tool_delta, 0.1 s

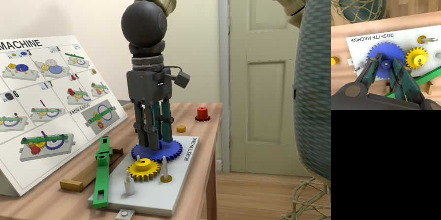R -39 215 519, 0 100 0, -64 0 -77, 32. Camera 268, -2 29 96, 100 8 0

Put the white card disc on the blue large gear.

R486491474500500501500
